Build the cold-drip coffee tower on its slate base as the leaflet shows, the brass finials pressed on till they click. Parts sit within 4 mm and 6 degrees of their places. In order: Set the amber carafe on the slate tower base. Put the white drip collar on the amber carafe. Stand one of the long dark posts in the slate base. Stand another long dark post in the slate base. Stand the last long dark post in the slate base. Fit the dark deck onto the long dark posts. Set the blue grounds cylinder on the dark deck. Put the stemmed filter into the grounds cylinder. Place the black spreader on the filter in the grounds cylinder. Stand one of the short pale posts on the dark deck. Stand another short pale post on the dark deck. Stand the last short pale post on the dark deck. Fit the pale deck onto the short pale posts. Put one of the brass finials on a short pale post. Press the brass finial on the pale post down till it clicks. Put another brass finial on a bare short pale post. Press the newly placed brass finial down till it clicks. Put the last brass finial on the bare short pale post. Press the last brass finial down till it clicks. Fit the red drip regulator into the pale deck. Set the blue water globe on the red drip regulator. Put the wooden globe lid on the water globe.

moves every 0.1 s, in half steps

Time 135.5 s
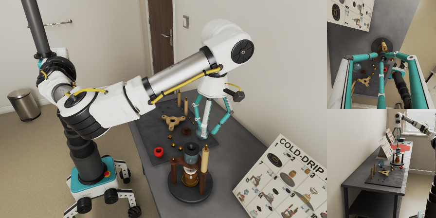C535 R531604369497600500401497491027t500479699i516509698m483509698e453563345

R494516635
R493524643
R493526645501500498500
R493528648
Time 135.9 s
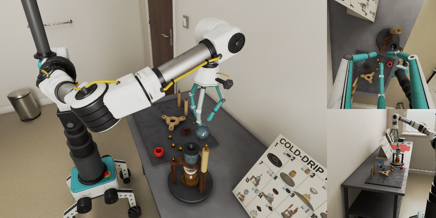C535 R531607389497600499401497490034t500476700i521511699m479511699e458562350

R493528648
R492530647501500498500
R492530647e548496555
R493528645e548492561
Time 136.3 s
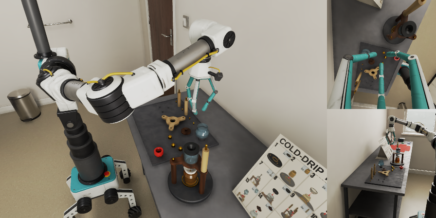C535 R530612412498600499400498490034t500476700i521511699m479511699e465561357

R492528647e550492568
R495528647501500498500e551494574
R495530647e550494578
R493528645e549496582
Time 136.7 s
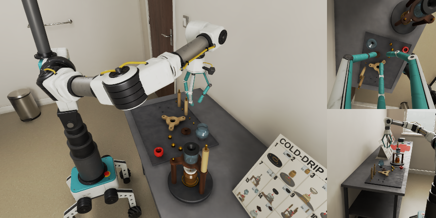C535 R530616434498600499400498490034t500476700i521511699m479511699e473559369

R493528645501500498500e550502586
R492528647e548502595
R492530647501500498500
R493528648
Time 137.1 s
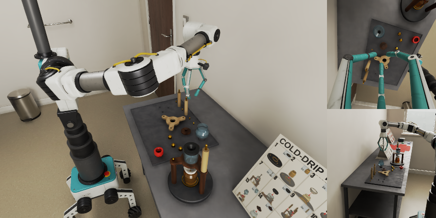C535 R529621456499600500400498490034t500476700i521511699m479511699e481559384

R493528645
R493528645
R494532644501500496500
R494540635
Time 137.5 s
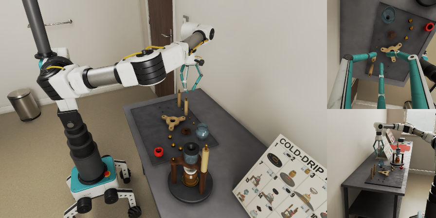C535 R529626479499600500400499490034t500476700i521511699m479511699e486560401

R494550620
R493562586501500498500
R496570551
R496562523
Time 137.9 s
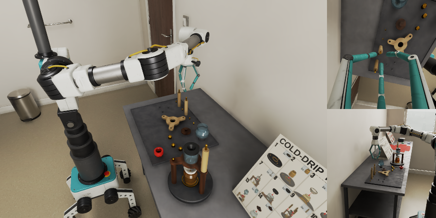C535 R528635494500600500400500490034t500476700i521511699m479511699e488564414

R498550509
R497532503
R496520502
hold
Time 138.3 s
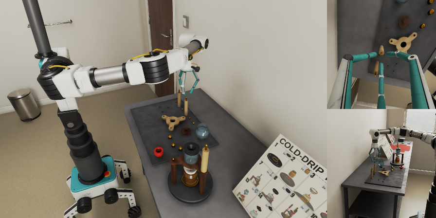C535 R528642495500600500400500490034t500476700i521511699m479511699e489567415

hold
hold
R497498500
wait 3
R497514500
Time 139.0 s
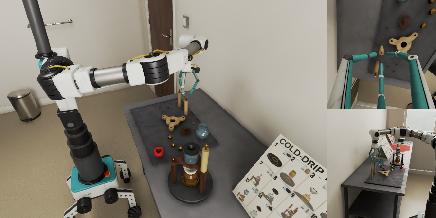C535 R528642495500600500400500490034t500476700i521511699m479511699e489568415

R497532500
R498556499
R500568500
R499564502
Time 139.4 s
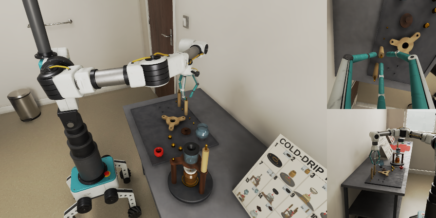C535 R528649495500600500400500490034t500476700i521511699m479511699e489571415

R497550500
R496534502
R497520500
R497510500
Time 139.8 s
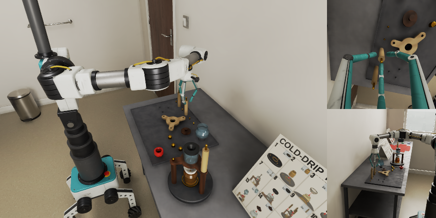C535 R528656495500600500400500490034t500476700i521511699m479511699e489574415

hold
hold
Rt500503500i498499500m502499500
Rt500505500i496498500m504498500
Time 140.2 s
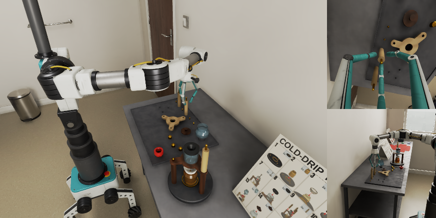C535 R528657495500600500400500490033t500477700i520511699m480511699e489575415

Rt500505500
Rt500505500i496498500m504498500
Rt500505500i496498500m504498500
Rt500505500i496498500m504498500
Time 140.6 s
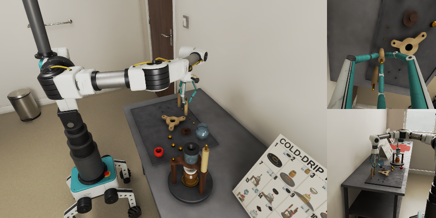C535 R528657495500600500400500490021t500484700i515509699m485508699e489575415

Rt500505500i496498500m504498500
Rt500504499i496498499m504498499
Rt500510496i488493495m513493495
Rt500516493i479488491m521488491
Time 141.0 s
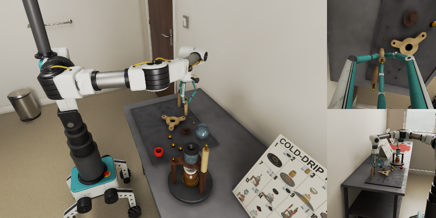C535 R528657495500600500400500490017t500487699i514508699m486508699e489575415

Rt500517493i478487490m522487490
Rt500515494
Rm522487490
hold
hold
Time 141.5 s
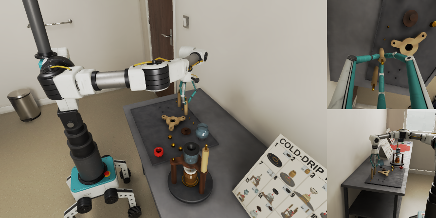C535 R528657495500600500400500490016t500488698i513508699m487508699e489575415

R499482502
R497466500
R495442493
R492424478e495460478
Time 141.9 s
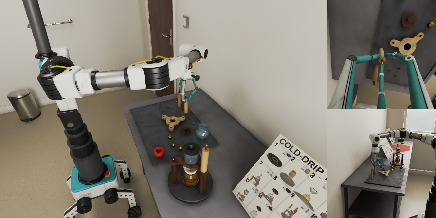C535 R528652494500600500400500490016t500488698i513508699m487508699e489573414

R487414450
R481412419
R475422393
R470434376
